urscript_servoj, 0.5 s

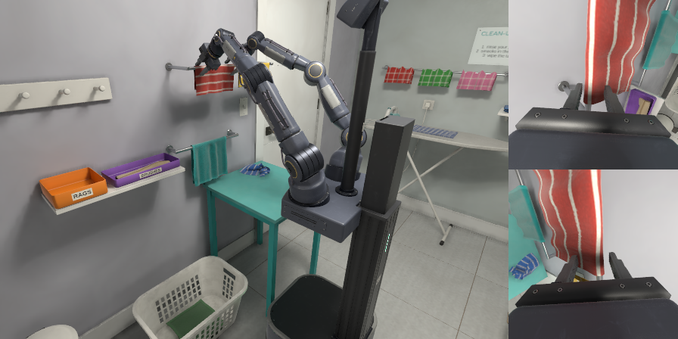R joints -28 45 6 28 -46 66 -65, 712 -64 684, 82 -2 -58, 58 -1 82, 59. L joints -19 40 14 33 -45 63 -72, 716 128 688, 82 -2 -57, -57 1 -82, 41. Torso joints 593. Base. Camera -431 1030 796, 61 -69 -40, -75 -67 1
servoj([-0.4951, 0.7867, 0.1049, 0.4962, -0.8081, 1.1461, -1.1312]) # right
rq_move(119) # right
servoj([-0.3288, 0.6927, 0.2426, 0.5774, -0.7935, 1.0997, -1.2552]) # left
rq_move(160) # left
set_torso([0.593])
set_base([0.000, 0.000, 0.0000])

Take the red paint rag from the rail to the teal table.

servoj([-0.5010, 0.8426, 0.1136, 0.3682, -0.7981, 1.2008, -1.1861]) # right
rq_move(140) # right
servoj([-0.3408, 0.7226, 0.2422, 0.5101, -0.7948, 1.1290, -1.2840]) # left
rq_move(173) # left
set_base([0.000, 0.000, -0.0002])
